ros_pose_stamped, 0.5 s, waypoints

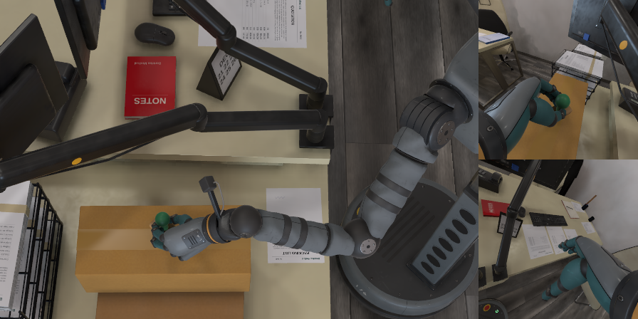R 382 7 562, 0 0 -100, 100 0 0, 96, tips 15 -12 123, 21 106 124, 4 106 125, -13 107 122, -28 104 102. L 319 677 411, 66 -4 -75, -7 -100 0, 11, tips 16 -33 124, 24 -58 125, 6 -59 125, -10 -42 57, -22 -41 53. Camera -185 958 2008, 29 -29 -91, -69 -73 1
right_pose: {position: {x: 0.3821, y: 0.0073, z: 0.5617}, orientation: {x: -0.707, y: -0.707, z: 0.001, w: 0.000}}
right_gripper: {position: 0.0960}
right_thumb: {thumb_x: 0.0149, thumb_y: -0.0120, thumb_z: 0.1231}
right_index: {index_x: 0.0211, index_y: 0.1056, index_z: 0.1242}
right_middle: {middle_x: 0.0039, middle_y: 0.1063, middle_z: 0.1253}
right_ring: {ring_x: -0.0126, ring_y: 0.1067, ring_z: 0.1216}
right_little: {little_x: -0.0282, little_y: 0.1043, little_z: 0.1022}
left_pose: {position: {x: 0.3189, y: 0.6766, z: 0.4115}, orientation: {x: 0.935, y: -0.032, z: 0.352, w: 0.011}}
left_gripper: {position: 0.0105}
left_thumb: {thumb_x: 0.0157, thumb_y: -0.0330, thumb_z: 0.1242}
left_index: {index_x: 0.0237, index_y: -0.0579, index_z: 0.1252}
left_middle: {middle_x: 0.0065, middle_y: -0.0592, middle_z: 0.1255}
left_ring: {ring_x: -0.0097, ring_y: -0.0421, ring_z: 0.0572}
left_little: {little_x: -0.0217, little_y: -0.0407, little_z: 0.0526}

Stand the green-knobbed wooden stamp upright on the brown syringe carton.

right_pose: {position: {x: 0.3822, y: 0.0070, z: 0.5618}, orientation: {x: -0.707, y: -0.707, z: 0.000, w: 0.000}}
left_pose: {position: {x: 0.3147, y: 0.6844, z: 0.3984}, orientation: {x: 0.935, y: -0.021, z: 0.353, w: 0.008}}
left_gripper: {position: 0.0000}
left_thumb: {thumb_x: 0.0160, thumb_y: -0.0410, thumb_z: 0.1221}
left_index: {index_x: 0.0234, index_y: -0.0550, index_z: 0.1243}
left_middle: {middle_x: 0.0061, middle_y: -0.0552, middle_z: 0.1239}
left_ring: {ring_x: -0.0099, ring_y: -0.0414, ring_z: 0.0577}
left_little: {little_x: -0.0213, little_y: -0.0408, little_z: 0.0526}
